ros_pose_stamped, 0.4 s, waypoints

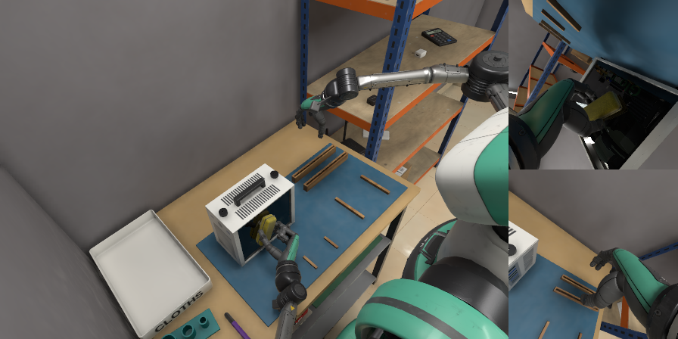R 558 -226 289, -1 0 -100, 100 -6 -1, 62, tips 15 8 124, 24 85 126, 7 85 125, -10 41 66, -22 39 59. L 479 65 126, 99 -9 12, 4 94 34, 33, tips 14 -21 124, 24 -68 125, 6 -70 124, -10 -43 56, -22 -42 51. Base. Camera 66 414 957, 54 -43 -72, -69 -71 -10
right_pose: {position: {x: 0.5580, y: -0.2255, z: 0.2886}, orientation: {x: -0.727, y: -0.686, z: 0.004, w: 0.006}}
right_gripper: {position: 0.0622}
right_thumb: {thumb_x: 0.0152, thumb_y: 0.0081, thumb_z: 0.1244}
right_index: {index_x: 0.0235, index_y: 0.0852, index_z: 0.1255}
right_middle: {middle_x: 0.0065, middle_y: 0.0854, middle_z: 0.1254}
right_ring: {ring_x: -0.0098, ring_y: 0.0406, ring_z: 0.0659}
right_little: {little_x: -0.0217, little_y: 0.0390, little_z: 0.0591}
left_pose: {position: {x: 0.4788, y: 0.0649, z: 0.1265}, orientation: {x: 0.145, y: 0.646, z: 0.097, w: 0.743}}
left_gripper: {position: 0.0334}
left_thumb: {thumb_x: 0.0142, thumb_y: -0.0208, thumb_z: 0.1236}
left_index: {index_x: 0.0242, index_y: -0.0685, index_z: 0.1248}
left_middle: {middle_x: 0.0057, middle_y: -0.0698, middle_z: 0.1245}
left_ring: {ring_x: -0.0099, ring_y: -0.0430, ring_z: 0.0562}
left_little: {little_x: -0.0217, little_y: -0.0421, little_z: 0.0513}
base: {forward: 0.0000, left: 0.0000, turn_left: 0.000}

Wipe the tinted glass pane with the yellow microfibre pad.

right_pose: {position: {x: 0.5586, y: -0.2260, z: 0.2882}, orientation: {x: -0.727, y: -0.686, z: 0.005, w: 0.006}}
right_gripper: {position: 0.0621}
right_thumb: {thumb_x: 0.0151, thumb_y: 0.0085, thumb_z: 0.1243}
right_index: {index_x: 0.0236, index_y: 0.0851, index_z: 0.1255}
right_middle: {middle_x: 0.0065, middle_y: 0.0856, middle_z: 0.1255}
right_ring: {ring_x: -0.0099, ring_y: 0.0406, ring_z: 0.0655}
right_little: {little_x: -0.0215, little_y: 0.0390, little_z: 0.0592}
left_pose: {position: {x: 0.4823, y: 0.0896, z: 0.1258}, orientation: {x: 0.144, y: 0.646, z: 0.099, w: 0.743}}
left_gripper: {position: 0.0188}
left_thumb: {thumb_x: 0.0150, thumb_y: -0.0377, thumb_z: 0.1198}
left_index: {index_x: 0.0235, index_y: -0.0619, index_z: 0.1235}
left_middle: {middle_x: 0.0055, middle_y: -0.0616, middle_z: 0.1222}
left_ring: {ring_x: -0.0100, ring_y: -0.0429, ring_z: 0.0560}
left_little: {little_x: -0.0211, little_y: -0.0412, little_z: 0.0519}
base: {forward: -0.0001, left: 0.0001, turn_left: 0.000}
